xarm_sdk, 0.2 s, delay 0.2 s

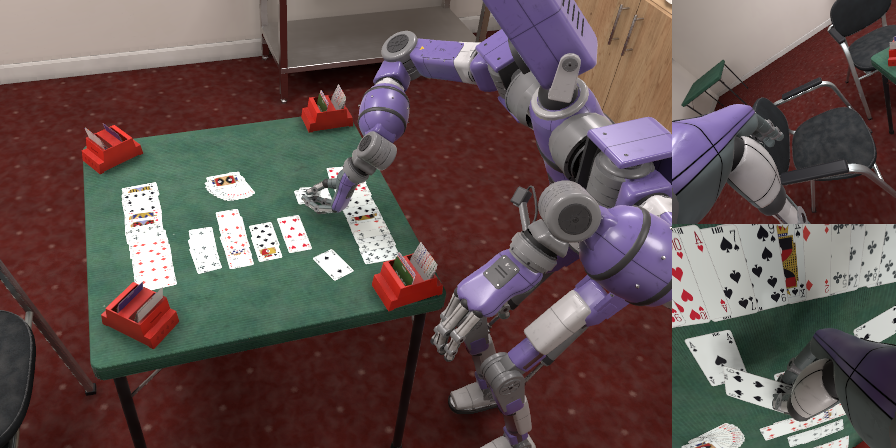R 496 -301 65, 74 -59 -33, -2 48 -88, 0, tips 15 41 124, 21 51 125, 4 53 125, -12 47 122. L 439 389 362, 0 0 -100, -98 -21 0, 96, tips 15 12 123, 21 -106 124, 4 -106 125, -13 -107 122. Camera 835 935 1131, -23 -70 -67, -96 28 3
right.set_servo_cartesian([495.8, -301.1, 64.9, -110.9, 20.2, -136.0])
right.set_gripper_position(0)
right.move_thumb(14.9, 40.7, 123.9)
right.move_index(20.9, 51.2, 125.4)
right.move_middle(3.7, 52.7, 124.8)
right.move_ring(-12.4, 47.1, 121.9)
left.set_servo_cartesian([439.2, 388.7, 361.9, 179.9, 0.0, -78.1])
left.set_gripper_position(850)
left.move_thumb(15.1, 12.0, 123.1)
left.move_index(21.1, -105.7, 124.2)
left.move_middle(4.0, -106.3, 125.3)
left.move_ring(-12.5, -106.9, 121.6)

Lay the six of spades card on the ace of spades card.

right.set_servo_cartesian([474.4, -350.5, 43.4, -111.1, 21.2, -138.0])
right.set_gripper_position(4)
right.move_thumb(16.0, 50.9, 120.2)
right.move_index(19.9, 44.2, 122.4)
right.move_middle(3.7, 50.7, 123.8)
left.set_servo_cartesian([439.3, 388.8, 361.9, 179.9, 0.0, -78.1])
